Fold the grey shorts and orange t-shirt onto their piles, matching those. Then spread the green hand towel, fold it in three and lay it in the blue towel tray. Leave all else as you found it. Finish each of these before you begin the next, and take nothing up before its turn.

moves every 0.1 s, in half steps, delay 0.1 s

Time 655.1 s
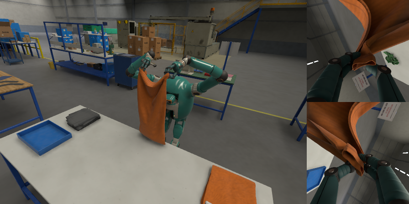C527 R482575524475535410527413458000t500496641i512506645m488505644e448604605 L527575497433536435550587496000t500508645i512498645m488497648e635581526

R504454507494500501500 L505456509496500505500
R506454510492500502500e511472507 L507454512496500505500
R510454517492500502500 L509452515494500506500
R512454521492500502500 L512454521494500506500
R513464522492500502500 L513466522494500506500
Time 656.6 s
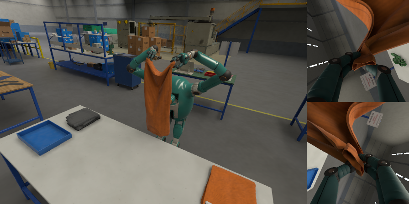C527 R494564544483527405533411469000t500496641i512506645m488505644e449597611 L538564517425527440543589487000t500508645i512499645m488497648e645581530

R505546509504496500500 L505546509503504498500
R503550505503498498500 L502552503
R501550502503498498500 L501548502501502497500
R499548498 L499546498501502497500
R497546495503500501500 L498544497
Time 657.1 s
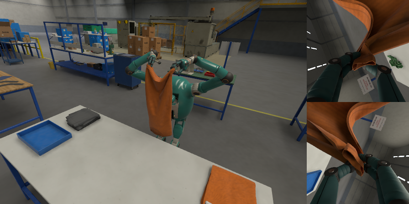C527 R495577545486530406533411467000t500496641i512506645m488505644e444604613 L539577519424530442544589487000t500508645i512499645m488497648e649586529

R496540493 L496540493502500496500
R494532490503502498500 L494534490502498496500
R488526479503502498500 L486528480502498496500
R482522469504504500500 L480522470503498498500e489500493
R477520462504504500500 L476520461503496498500e483498491
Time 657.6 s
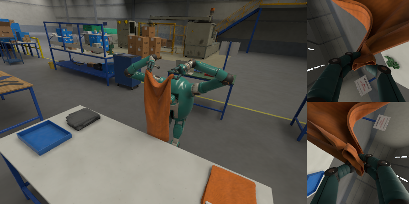C527 R492586541484533407532412464000t500496641i512506645m488505644e442609612 L536586514426533442547588490000t500508645i512499645m488497648e648588527

R476516461504504500500 L476518461502496496500
R476516461504504500500 L477516462502496496500
R477514462506504499500 L478516464504496495500
R480514463506504499500 L478514464504494495500
R481514465506504499500 L478514464504494495500
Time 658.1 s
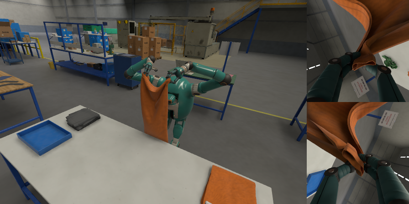C527 R486590530481538409530414458000t500496641i512506645m488505644e443612609 L530590504430538440551586495000t500508645i512499645m488497648e642587523

R479514466506506499500 L478514464504496495500
R479512466506506499500 L477514465506496494500
R478514464508504498500 L477514465506496494500
R478514464508504498500 L479514466504496495500e472494496
R478514464506504499500 L479516466504494495500
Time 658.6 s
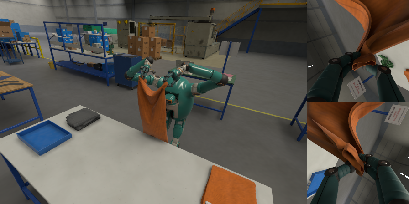C527 R480594520477545413526417451000t500496641i512506645m488505645e444613605 L524594494434545439555583501000t500508645i512498645m488497648e635587521

R479512466503504498500 L479514466504494495500
R479514466503504498500 L478514464502498496500
R478518464504502500500 L478516464
R478516464 L478518464502500499500
R479514466502500499500 L479516466503500498500
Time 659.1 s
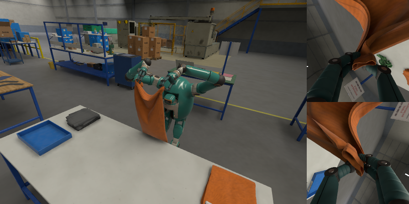C527 R474599511476548416524419447000t500497641i512506645m488505645e446616601 L518598484437548439558581504000t500508645i512498645m488497648e628589518

R479516466 L479518466
R479518466502500499500 L479518466502500499500
R481522467 L481522467
R483522471 L483522471e484502496
R483524471e500510496 L483526471e485506495
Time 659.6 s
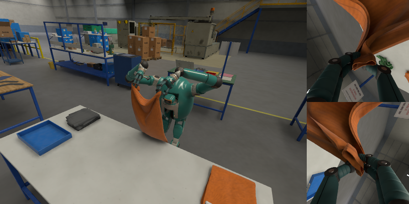C527 R469604502476549416524420446000t500497641i512506645m488505645e446619598 L513604475438550440559580506000t500508645i512498645m488497648e622591515

R484526473 L484526473
R484526473500500500500 L485528472
R484534473 L484534473
R484534473 L485534474
R485532474 L485532474499500498500
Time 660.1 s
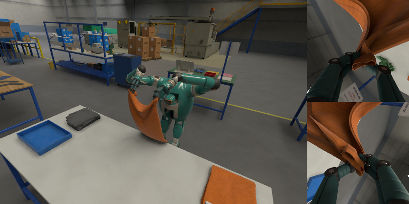C527 R464612494476550417524420445000t500497641i512506645m488505645e447624597 L509612468437550440559581505000t500508645i512498645m488497648e618595512

R485532474 L485532474
R485532474 L485534474
R485532474 L486534473
R485532474 L485532474
R485530474497500499500 L485530474499498503500
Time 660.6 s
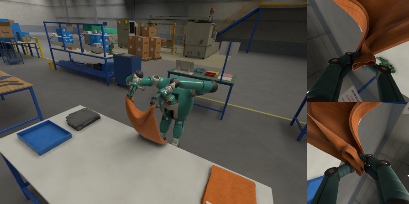C527 R460621487476550417524420445000t500497641i512506645m488505645e447629595 L504621461438550440560580505000t500508645i512498645m488497648e614600510

R483532475 L486532473498498504500
R481532476498500501500 L486534473
R483530475497500502500 L486532473498500501500e485514495
R484530477 L487528475498500501500e486512497
R488526479497500499500 L488526479e488514496
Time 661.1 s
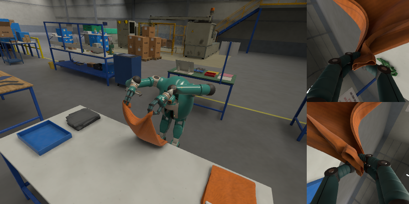C527 R455630480476548416524419447000t500497641i512506645m488505645e448634593 L500630453437548439558581505000t500508645i512498645m488497648e609605508

R489518486 L492520484498500501500e491512496
R491518489 L496516489
R497504495498500501500 L497504495
hold
R500500500
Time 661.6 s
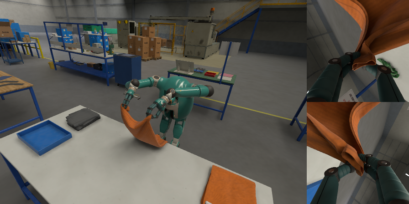C527 R454633477476547415525418448000t500497641i512506645m488505645e448636593 L499633451437548439558582504000t500508645i512498645m488497648e608607507

hold
hold
hold
hold
hold
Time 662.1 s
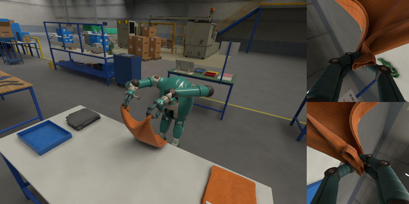C527 R454633477476547415525418448000t500497641i512506645m488505645e448636593 L499633451437548439558582504000t500508645i512498645m488497648e608607507

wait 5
R499500498 L499500498
R497500495 L498500497499500503500
R495500491 L498500497
R494500490497500499500 L499498494498500501500
R493498488 L498498492498500501500
R492500486498500501500 L496500493498500501500
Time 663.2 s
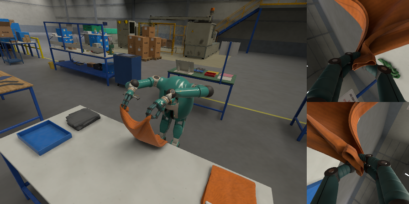C527 R452633475476546414524418449000t500496641i512506645m488505645e449636591 L498633449436546438557582503000t500508645i512498645m488497648e607607507

R491498485498500501500 L496500493498500501500
R491500485 L496498493498500504500
R492500486497500499500 L498498492
R493500488 L499498494
R493500492498502501500 L498500497
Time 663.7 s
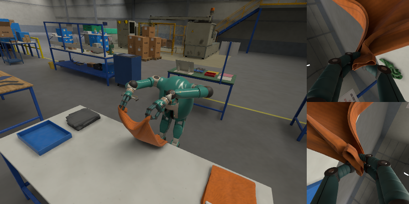C527 R450633471476545414525417450000t500496641i512506645m488505645e451636589 L498633447435544438555583502000t500508645i512498645m488497648e607608507

R495498496 L498500497498500501500
R498500497 L499500498
hold
hold
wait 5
R503494505 L503494505
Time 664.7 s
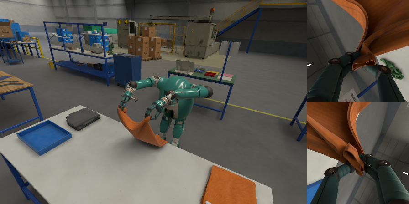C527 R449633470475544414525417450000t500496641i512506645m488505645e452636589 L497633447435543437555584501000t500508645i512498645m488497648e606609506

R507490512 L507488512
R512482521 L511482519
R515478526 L513478522502500499500
R517474529 L514472527
R518472531502498499500 L516470530
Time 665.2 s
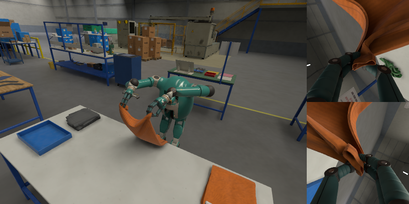C527 R453628476475544414525417450000t500496641i512506645m488505645e449634591 L500628452435544438555583502000t500508645i512498645m488497648e610605507

R519470533e487480517 L518470531
R519468533 L516470530502500499500
R518470531 L517470529e516474511
R518470531 L517468529
R518468531 L517470529
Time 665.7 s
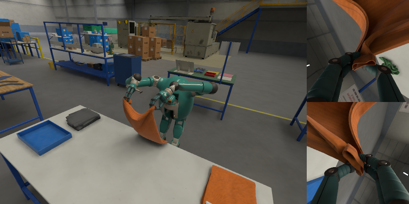C527 R458620485476545414525417450000t500496641i512506645m488505645e447630595 L505619460436545438556583502000t500508645i512498645m488497648e616600510

R518470531 L516472530501500497500
R518468531 L516468527
R518468531 L517470529
R519468533 L518470531
R519468533 L518468531
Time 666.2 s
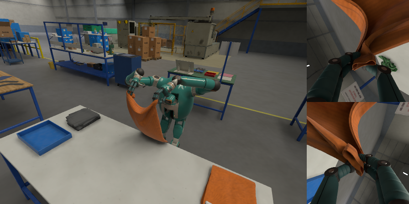C527 R463611493476545414525417450000t500496641i512506645m488505645e445625598 L510611468436546438557582503000t500508645i512498645m488497648e621596512

R519468533 L517470529
R518468531 L517472529
R517466529 L516470527
R517466529 L514470527
R516466527 L514470524e513480513
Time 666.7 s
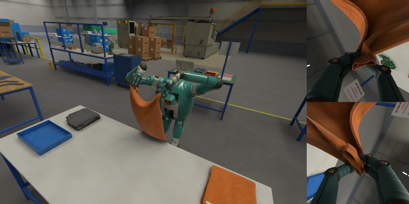C527 R468602502476545414525417450000t500496641i512506645m488505645e445620600 L514603476436546438557582502000t500508645i512498645m488497648e625592515

R515464526 L513470522
R514462524 L512468521
R513460522 L511468519
R511464519 L509472515
R509466518 L507476512
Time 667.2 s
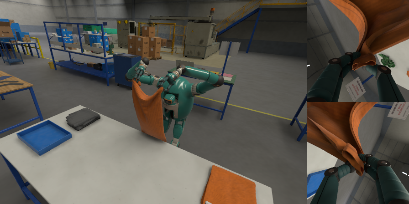C527 R472592508476545414525417450000t500496641i512506645m488505645e447614600 L518595482436546438557582503000t500508645i512498645m488497648e627588518

R505472513 L504480507
R505480509 L503484505
R504490502
hold
hold
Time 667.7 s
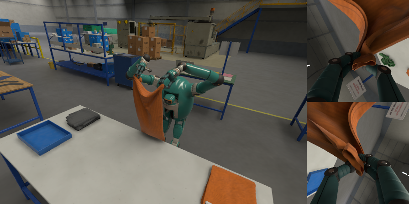C527 R473588510476545414525417450000t500496641i512506645m488505645e448611600 L518592483437546438557582503000t500508645i512498645m488497648e627587519

hold
hold
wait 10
R496504498 L497502495501500502500
R492508491e498500504 L494508490
R488514484 L488514484
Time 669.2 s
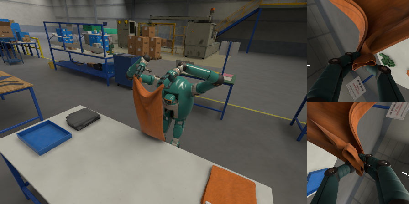C527 R472589509476545414525417450000t500496641i512506645m488505645e447611601 L518593482436546438556583503000t500508645i512498645m488497648e627588518

R487518478 L485518479
R485526474503500501500 L481522476
R482528474 L482524474
R482526474 L485524474
R482528474 L483526475
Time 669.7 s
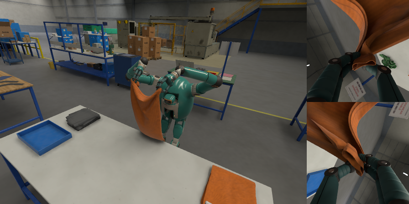C527 R468595502476546414525418449000t500497641i512506645m488505645e447615599 L513599475436546438556583503000t500508645i512498645m488497648e623591515

R483530475 L483526475
R484532477 L483528475e487508494
R486530476 L484528477e485506495
R486530476 L484528477
R484532477502500499500 L486532476
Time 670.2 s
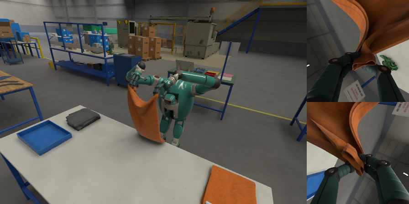C527 R463604496476546414525418449000t500497641i512506645m488505645e447620598 L508606469436546438556583503000t500508645i512498645m488497648e619593513

R484532477 L486530476500500500500
R484532477 L484530477
R484534477 L484530477502500499500
R484534477 L486530476
R486532476 L485530479
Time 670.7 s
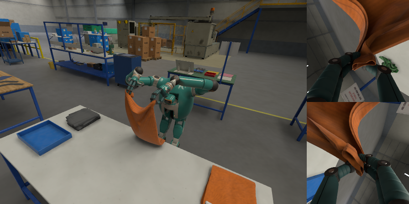C527 R459613489476547415525418448000t500497641i512506645m488505645e446626596 L504615462436547438557582504000t500508645i512498645m488497648e614598511

R486532476 L485530479
R486530476 L486530476
R484530477 L485530474
R484532477 L485532474
R484532477 L484530477e482510497
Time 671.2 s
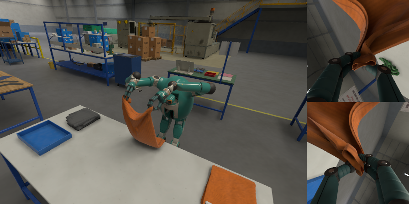C527 R455621483476547415525418448000t500497641i512506645m488505645e447630594 L500623456436547439557582504000t500508645i512498645m488497648e610603509

R484532477 L484530477
R486530476500500500500 L484528477
R486532476 L486534476
R484532477 L487532475
R486532476 L487530478
